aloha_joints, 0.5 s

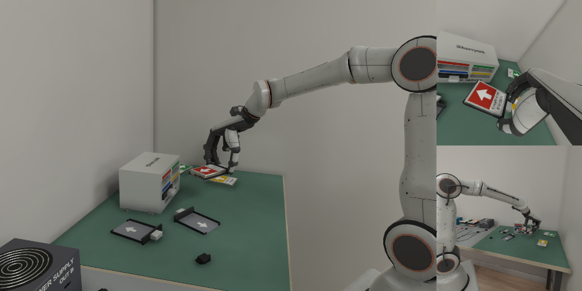R joints 1 4 105 0 38 -18, 661 40 910, 1 7 -100, 100 4 1, 62, tips 22 19 177, 34 114 178, 10 90 178, -14 60 80, -31 60 72. Torso joints 330. Base. Camera -85 690 1251, 73 -62 -27, -63 -77 6
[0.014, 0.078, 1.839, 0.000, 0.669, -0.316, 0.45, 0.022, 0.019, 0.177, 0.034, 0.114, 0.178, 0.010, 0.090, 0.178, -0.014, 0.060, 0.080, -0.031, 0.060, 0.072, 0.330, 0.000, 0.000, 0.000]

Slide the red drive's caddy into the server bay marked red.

[-0.145, 0.005, 1.917, -0.498, 0.712, 0.425, 0.34, 0.025, 0.062, 0.167, 0.032, 0.090, 0.174, 0.008, 0.071, 0.170, -0.015, 0.061, 0.080, -0.031, 0.060, 0.072, 0.330, 0.000, 0.000, 0.000]
